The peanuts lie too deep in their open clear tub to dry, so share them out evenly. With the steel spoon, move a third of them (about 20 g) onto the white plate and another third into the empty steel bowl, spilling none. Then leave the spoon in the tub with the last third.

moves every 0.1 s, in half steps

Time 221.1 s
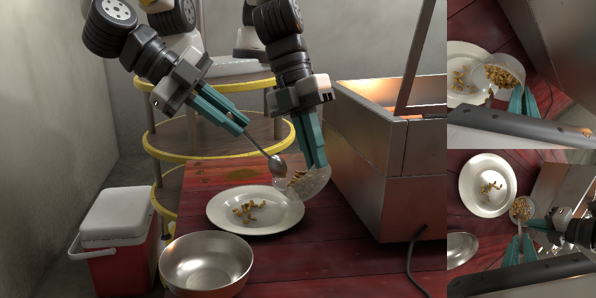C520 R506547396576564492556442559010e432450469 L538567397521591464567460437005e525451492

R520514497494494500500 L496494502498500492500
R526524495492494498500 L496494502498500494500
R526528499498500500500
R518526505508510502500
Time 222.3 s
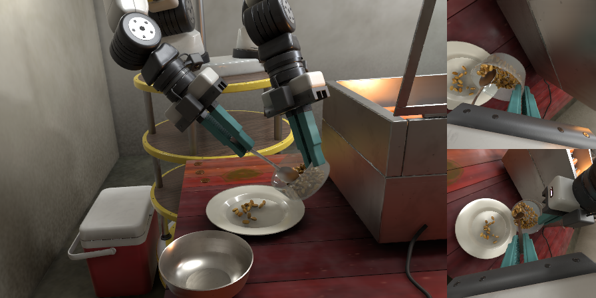C520 R508559403568573489568432473010e443446469 L537566397525590464564457437005e521451492

R493522526565548475500
R501520524565546473500
R507520520565542469500
R513518517565538467500
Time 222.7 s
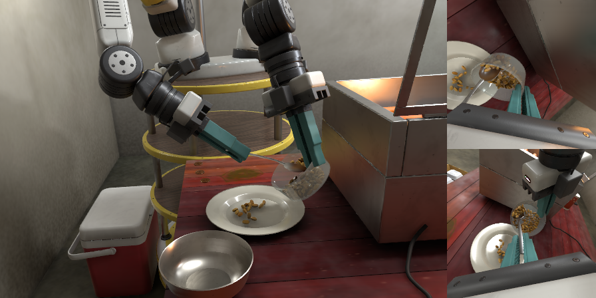C520 R507564408579561496537448423010e439455464 L537566396525590464564457437005e521451492

R516518509565532467500
R516516503563528469500
R510512498559526474500
R502506498553522480500
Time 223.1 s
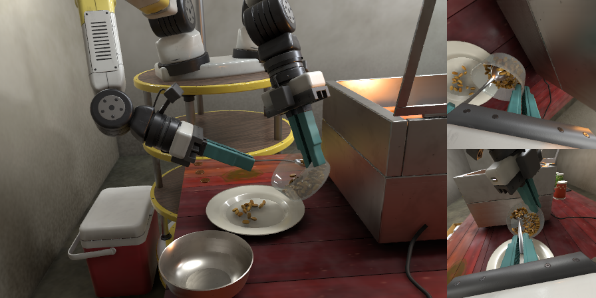C520 R510569409592540502505493400010e437470459 L537566396525590464565457437005e521451492

R492502502540516490500
R480500503526510497500
R470498501508504504500
R464498497492498508500
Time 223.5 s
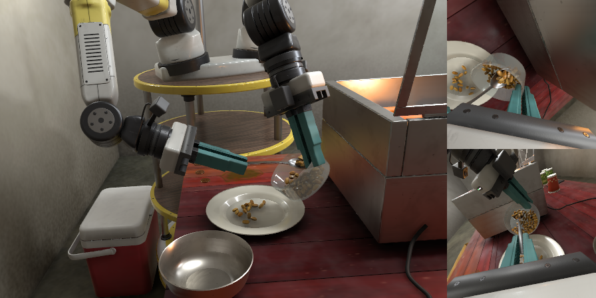C520 R506569408593536502496514401010e435472458 L537566396525590464565457437005e521451492

R460500496484494507500
R456502496480492507500
R452504498482492503500
R448508500484494499500
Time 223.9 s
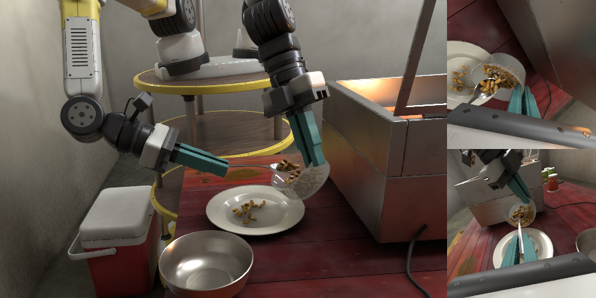C520 R496570407591541501501501400010e432471460 L537566396525590464565457437005e521451492

R444514502488496496500e474528499
R444516506490498494500
R448520506494498498500
R452524504496498504500
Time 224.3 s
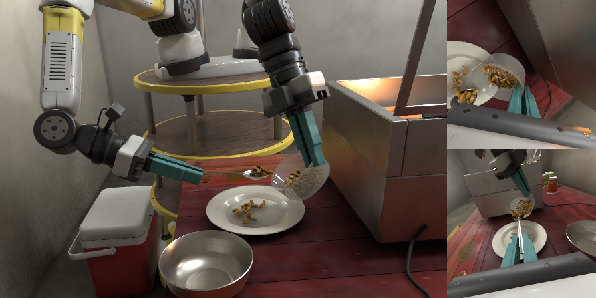C520 R484574408592538501503494400010e425477460 L537566396525590464565457437005e521451492

R462524502498498512500
R472522503497500518500
R486512499491496522500
R496504496481490523500
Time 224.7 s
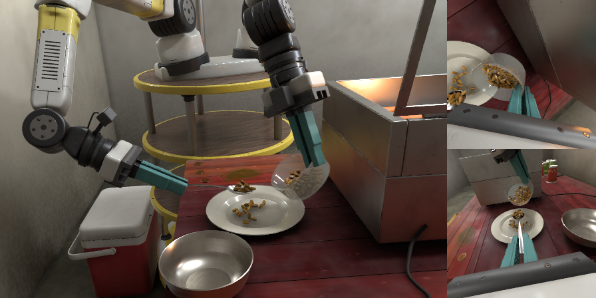C520 R477579407587549500506491401010e426475460 L537566396525590464565457437005e521451492

R502498490465482523500 L502498502
R505494486453472516500
R509490484443466512500
R511488484438462509500
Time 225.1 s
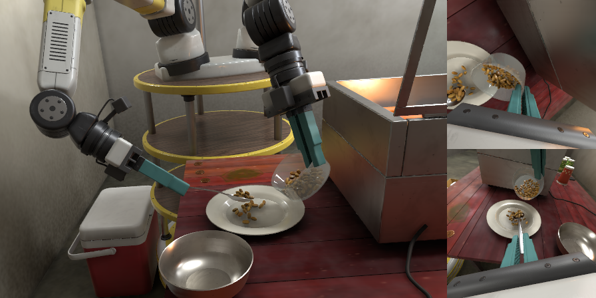C520 R478578404580560498527460412010e428469461 L537566396525590464565457437005e521451492

R511486486432460507500
R511486486430458501500
R510486488426456495500
R510484490422454493500
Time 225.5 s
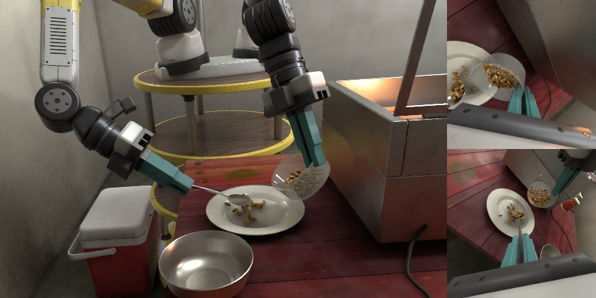C520 R480576401581558492549425456010e422469464 L537566396525590464565457437005e521451492

R508484492420452491500
R508484494418450489500
R508484496420452489500
R508482500422454489500
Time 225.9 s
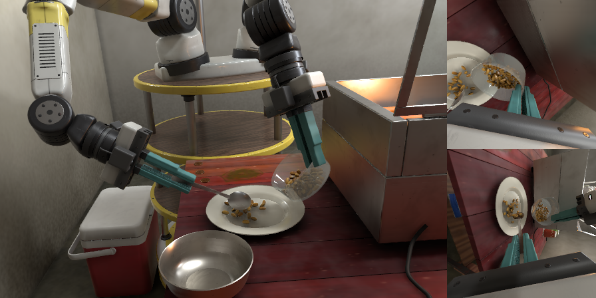C520 R482573399589546492546415525010e413478466 L537566396525590464565457437005e521451492

R508474502432460491500
R508466504448470496500
R510446506470484505500e508464504
R516428505488494512500
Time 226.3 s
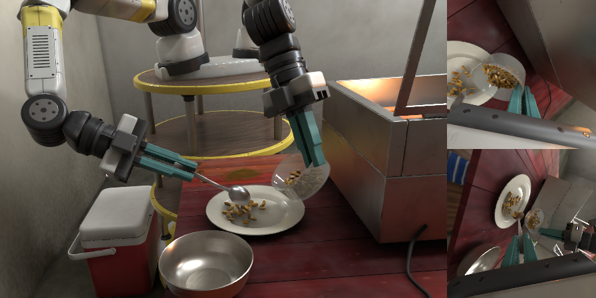C520 R483566399591541495534432565010e410478467 L537566396525590464565457437005e521451492

R534420499501502520500
R554424496507508524500
R576440493507508526500
R584460491505508526500
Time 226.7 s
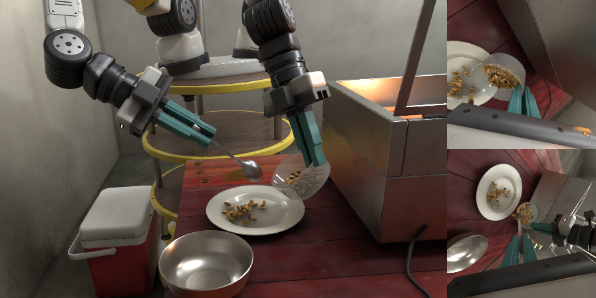C520 R494550398583556493547438562010e422456470 L537566396525590464565457437005e521451492

R570474493503506520500
R546484498502504512500
R522492501
hold
